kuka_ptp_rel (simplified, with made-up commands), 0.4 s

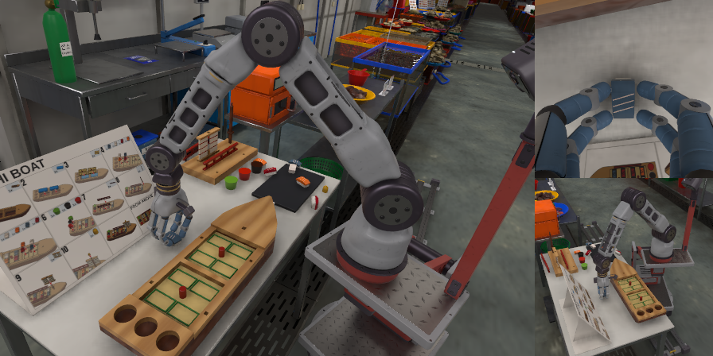R joints 53 39 110 0 31 -63, 600 -420 846, 0 0 -100, 98 18 0, 27, tips 18 -21 146, 18 22 147, -18 22 147, -18 -22 146. Torso joints 413. Base. Camera 956 265 1507, -62 -59 -52, -73 68 10

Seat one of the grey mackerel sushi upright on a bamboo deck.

PTP_REL {A1 0.01, A2 -0.05, A3 0.02, A4 0.00, A5 0.03, A6 -0.01}
GRIP(6.4)
SET_thumb({thumb_x 0.0, thumb_y 6.6, thumb_z -1.7})
SET_index({index_x 0.0, index_y -8.9, index_z -3.8})
SET_middle({middle_x 0.0, middle_y -8.2, middle_z -3.9})
SET_ring({ring_x 0.0, ring_y 9.0, ring_z -2.7})
